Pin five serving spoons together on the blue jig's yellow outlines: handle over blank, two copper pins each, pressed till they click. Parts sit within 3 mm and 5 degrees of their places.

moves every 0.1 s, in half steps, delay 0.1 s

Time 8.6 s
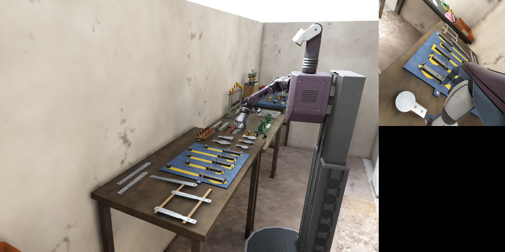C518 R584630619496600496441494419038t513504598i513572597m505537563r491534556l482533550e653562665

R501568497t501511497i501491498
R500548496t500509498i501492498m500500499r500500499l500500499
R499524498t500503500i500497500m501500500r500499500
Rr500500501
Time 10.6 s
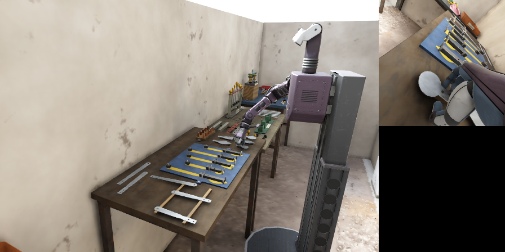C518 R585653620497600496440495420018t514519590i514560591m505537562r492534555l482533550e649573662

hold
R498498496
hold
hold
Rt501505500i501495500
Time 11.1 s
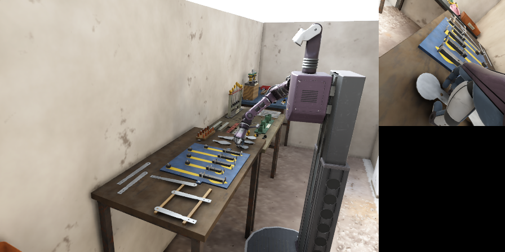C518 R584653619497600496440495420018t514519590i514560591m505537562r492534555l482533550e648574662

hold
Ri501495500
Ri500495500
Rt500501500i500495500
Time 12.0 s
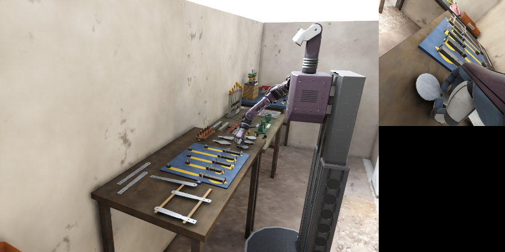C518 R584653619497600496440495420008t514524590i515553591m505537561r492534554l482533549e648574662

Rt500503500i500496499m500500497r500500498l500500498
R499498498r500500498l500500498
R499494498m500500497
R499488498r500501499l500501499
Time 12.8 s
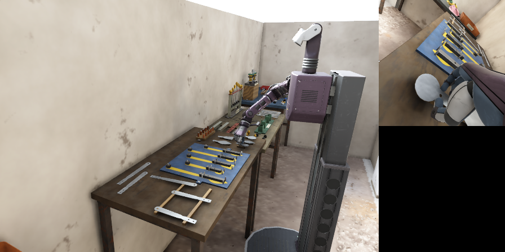C518 R584649619497600496440495420008t514525591i515552591m505537556r492534551l482534546e649572663

hold
hold
hold
R498486494
R493472490
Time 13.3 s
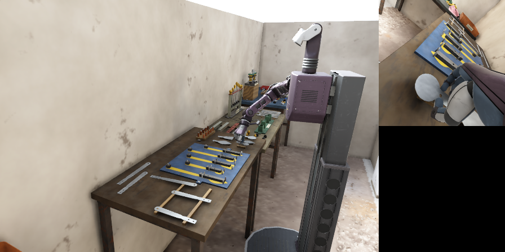C518 R584647619497600496440495420008t514525591i515552591m505537556r492534551l482534546e649571663

R482458473
R471458452
R456466427499496498500
R444480413501496497500e428536483
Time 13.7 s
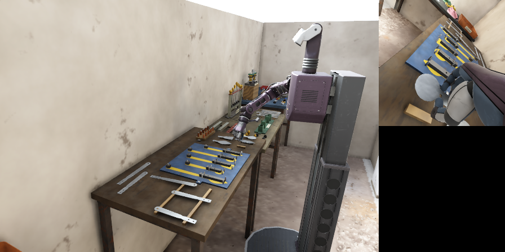C518 R580640613497600496440495420008t514525591i515552591m505537556r492534551l482534546e648570663

R437490403503496497500
R436496399504496498500
R436498401504496498500
R436498401504496498500
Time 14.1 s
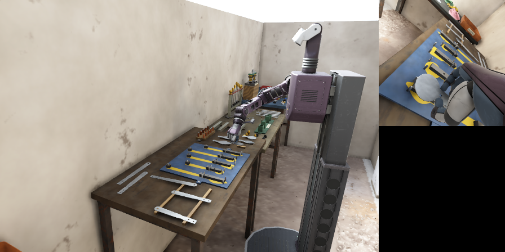C518 R568638594499600498443497418008t514525591i515552591m505537556r492534551l482534546e632579658

R437498403
R439500402502496499500
R439498402503496501500
R438498400504496498500
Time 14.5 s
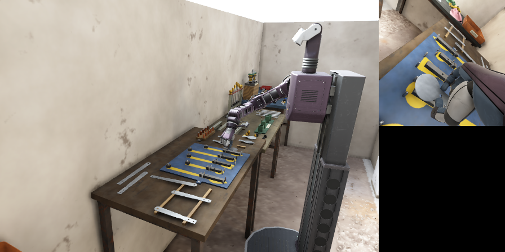C518 R556638575500600500445500416008t514525591i515552591m505537556r492534551l482534546e614588646

R438498400504496498500
R438498400t501503498r500501499
R439500402503496501500
R440502406502496499500e433494409
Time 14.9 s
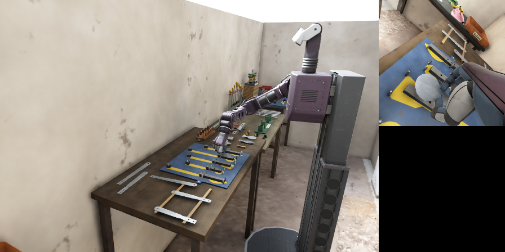C518 R544638556501600502447502415007t514525590i515552591m505537556r492535550l482534546e598591629

R450516419
R460530437503498501500
R479538461
R490534482
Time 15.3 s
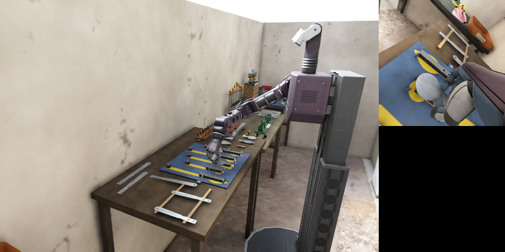C518 R534642541502600503449504414007t515525590i515552591m505537556r492535550l482534546e587591612

R498522496
hold
R502500499
hold
hold
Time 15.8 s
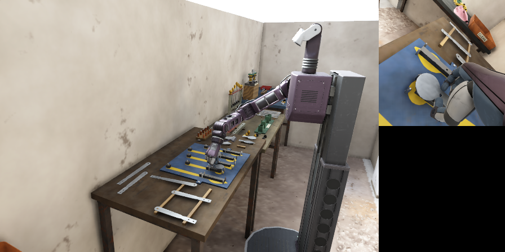C518 R534646540501600503449504414007t515525590i515552591m505537556r492535550l482534546e587592609

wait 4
R502504499499498503500
R502508499498496505500
R502510499498496505500
R502508499
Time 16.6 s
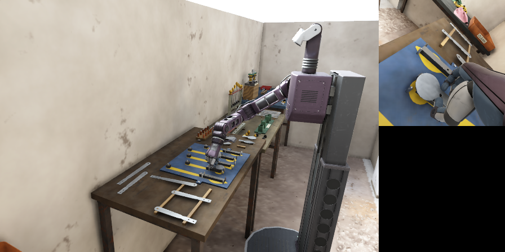C518 R534647540499600502450502413007t515525590i515552591m505537556r492535550l482534546e588593609

R502508499
R501508497
R501508497
R501508497
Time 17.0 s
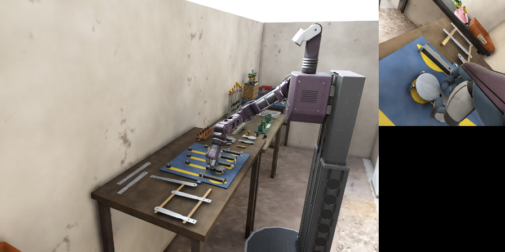C518 R534648540499600502451501413007t515525590i515552591m505537556r492535550l482534546e588594609

hold
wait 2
Rt500501499i500498499
Rt499500500i500499500
Rt500498500i500502500
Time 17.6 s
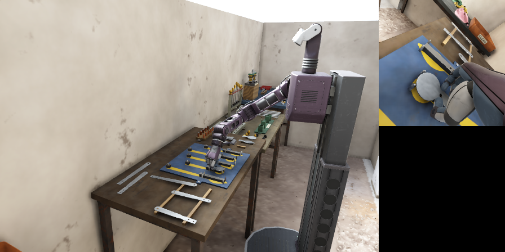C518 R534649540499600502451501413008t515525590i515552591m505537556r492535550l482534546e589594608

Rt500495500i500504500
Rt500493500i499508500m500500502r500500501l500500501
Rt499496500m500500504r500499502
R500500500m500500505r500498503l500500501
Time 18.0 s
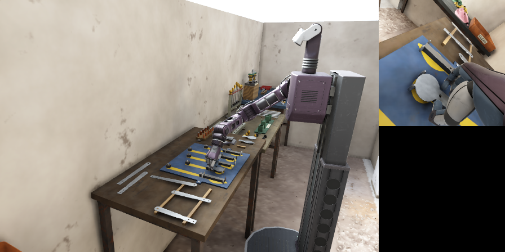C518 R534649540499600502451501413016t514519590i514558591m505537557r492535551l482534546e589594608

Rr500498503l500500501
R502492499m500500502r500499502l500500501
R503476501m500500501r500500502l500500501
R510456513m500500501r500501502l501499503
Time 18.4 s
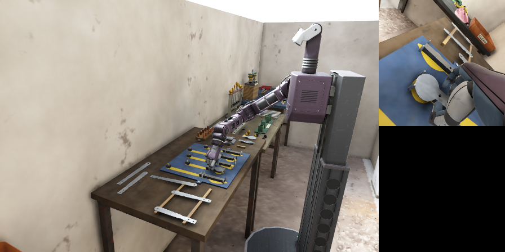C518 R534648541499600502451501413018t514518590i514560592m505537561r492533554l482534548e589594609

R520442533l501499502
R536446559
R550466583497500499500
R561488598497498499500
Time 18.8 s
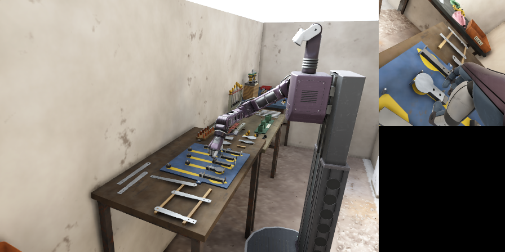C518 R538639549498600502451501413018t514518590i514560592m505537562r492534556l482533550e590591618

R566498604
R565500603e575480594
R565502603497500499500e579474588
R563502602
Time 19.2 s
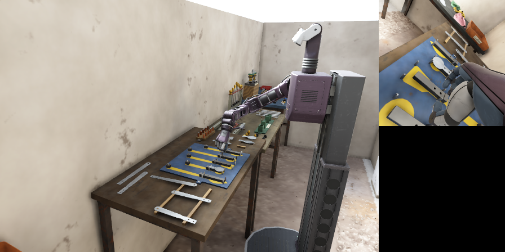C518 R551638569498600501451500413018t514518590i514560592m505537562r492534556l482533550e603589637

R563500603
R563500603500498500500
R563500602498498501500
R563500602
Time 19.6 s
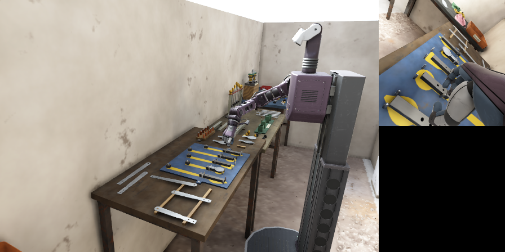C518 R563638590498600499452498412018t514518590i514560592m505537562r492534556l482533550e620583652

R563500603497500499500
R563500602
R563500603
R563500602
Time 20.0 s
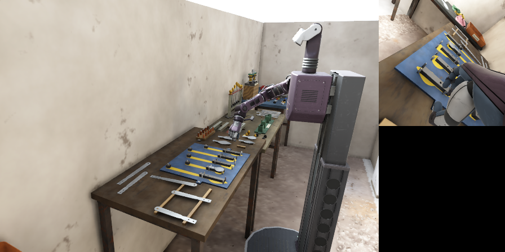C518 R575638611497600498452497412018t514518590i514560592m505537562r492534556l482533550e638574661

R561500602498500501500
R562500604
R562500604498498501500
R563500603
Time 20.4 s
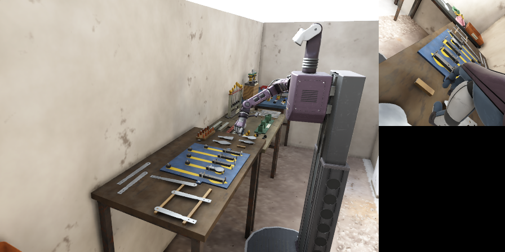C518 R587638631497600497452496413018t514518590i514560592m505537562r492534556l482533550e653565665

R563502602497498499500
R558508595
R551518585
R539528566
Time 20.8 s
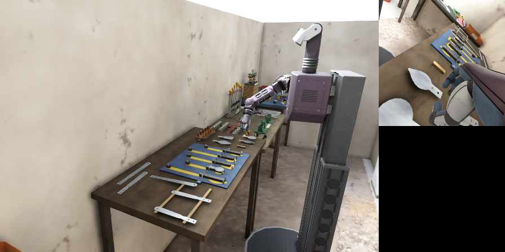C518 R599639651497600495452494412018t514518590i514560592m505537562r492534556l482533550e660558665

R523534540
R511528515500500500500
R503514503
hold
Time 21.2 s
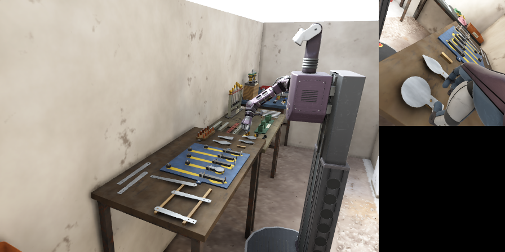C518 R603645659497600495453494412018t514518590i514560592m505537562r492534556l482533550e660560665

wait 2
R499500498
R499506498
R499518498
R498528496
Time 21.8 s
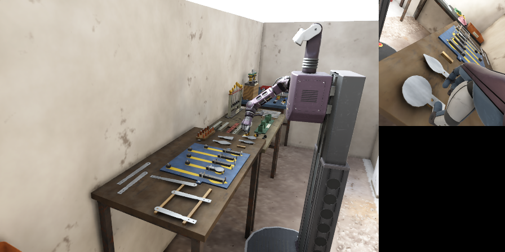C518 R603646659497600495453494412018t514518590i514560592m505537562r492534556l482533550e660560665

R498534496
R499530498
R499522498
R499512498
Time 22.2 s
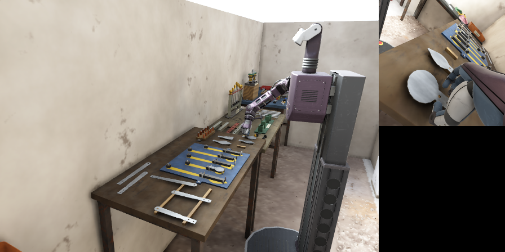C518 R603652659497600495452494412018t514518590i514560592m505537562r492534556l482533550e658565664

hold
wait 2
Rt501505500i501495500
hold
Ri501495500
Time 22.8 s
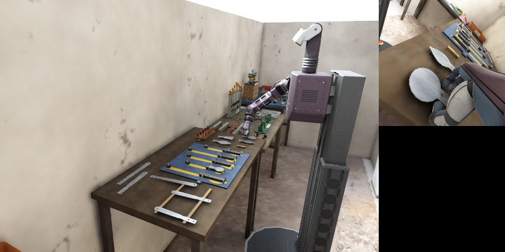C518 R603653659497600495453494412016t514519590i514559592m505537562r492534556l482533550e657566664

Ri500495500
Rt500501500i500495500
Rt500502500i500497500
Rt500500499i500499499
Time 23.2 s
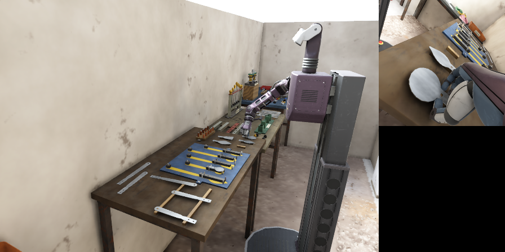C518 R603653659497600495453494412010t514523590i515553592m505537562r492534556l482533550e657566664

Rt500503498i501496497m500500498r500500498l500500499
Rt500505498i501494497m500500497l500500498
Rr500500497
R499498498i500496499m500500497l501500498
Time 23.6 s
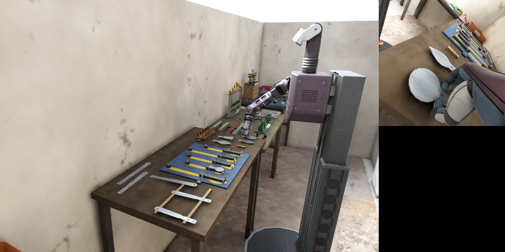C518 R603653659497600495453494412008t514524590i515552591m505537560r492534554l482533548e658566664

R499496498t501503499r500500498l500500498
R499492498m500500497r500500498
R499484498l500501498
R499476498
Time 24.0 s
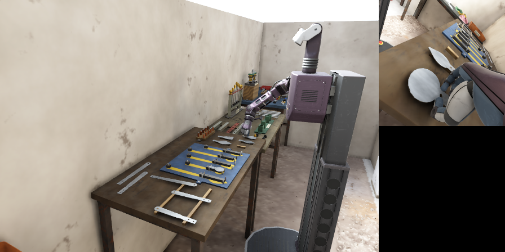C518 R603652659497600495453494412007t515525590i515552591m505537557r492534551l482533546e658565664

R499474498
R499480498t500502499r499501499
R499488498
hold
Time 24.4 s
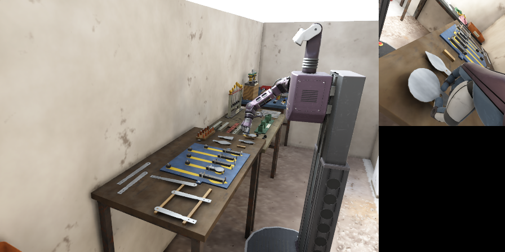C518 R603648659497600495453494412007t515525590i515552591m505537556r492534550l482534545e659562664

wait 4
R498498496
hold
hold
hold
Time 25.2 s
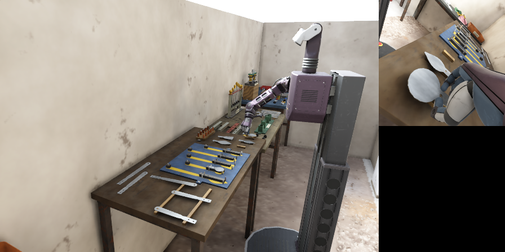C518 R603647659497600495452494412007t515525590i515552591m505537556r491534550l482534545e659562664

R498486496
R493472490
R483458470
R470456450
R455466426501500497500
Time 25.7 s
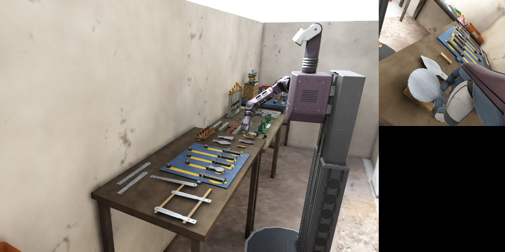C518 R602643657497600495453494412007t515525590i515552591m505537556r491534550l482534545e660559665

R444478409e479510502
R437490398501500497500e466524501
R435496397e454532500
R437500397501500497500
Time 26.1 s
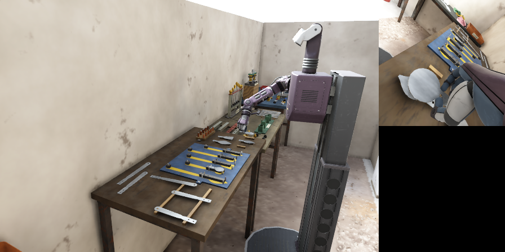C518 R592638640499600496453496412007t515525590i515552591m505537556r491534550l482534545e657561665

R437500397502500499500
R439498398502500499500
R437498398502500499500
R437498397501500497500
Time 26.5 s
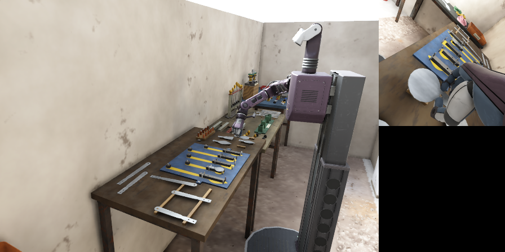C518 R580638621500600497453497412007t515525590i515552591m505537556r491534550l482534545e646569664

R439500398501500497500
R439498398
R439498398502500499500
R439498398e408532452
